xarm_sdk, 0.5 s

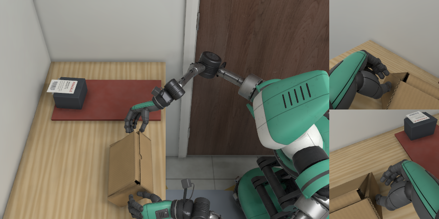R 752 -177 926, 47 58 -67, 69 -71 -14, 30, tips 15 25 124, 21 70 125, 4 69 125, -12 70 122, -27 72 109. L 806 94 932, 40 -82 -40, -92 -37 -14, 13, tips 15 -32 124, 21 -61 125, 4 -60 126, -13 -61 122, -28 -63 109. Base. Camera 885 689 2024, -19 -64 -75, -96 28 0
right.set_servo_cartesian([752.3, -177.4, 925.8, -168.5, -46.8, 35.4])
right.set_gripper_position(263)
right.move_thumb(15.1, 24.6, 124.3)
right.move_index(20.8, 69.5, 125.5)
right.move_middle(4.3, 69.1, 125.2)
right.move_ring(-12.3, 69.9, 121.7)
right.move_little(-27.4, 71.9, 109.4)
left.set_servo_cartesian([806.5, 93.5, 931.5, -160.5, -64.8, -85.6])
left.set_gripper_position(118)
left.move_thumb(15.0, -32.2, 123.7)
left.move_index(20.9, -60.7, 125.4)
left.move_middle(4.5, -60.3, 125.8)
left.move_ring(-12.6, -61.4, 121.6)
left.move_little(-28.0, -63.1, 109.4)
base.move(0.0, 0.0, 0.0)

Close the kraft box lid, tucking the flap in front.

right.set_servo_cartesian([722.6, -170.8, 900.1, -197.3, -57.3, 57.4])
right.set_gripper_position(352)
right.move_thumb(21.7, 14.6, 125.4)
right.move_index(20.8, 69.7, 125.9)
right.move_middle(4.3, 69.3, 125.3)
right.move_ring(-12.3, 70.2, 121.7)
right.move_little(-27.5, 72.0, 109.5)
left.set_servo_cartesian([780.1, 90.2, 902.8, -125.4, -65.5, -119.1])
left.set_gripper_position(216)
left.move_thumb(20.0, -21.2, 126.7)
left.move_index(20.9, -60.3, 125.6)
base.move(0.1, -0.1, 0.0)
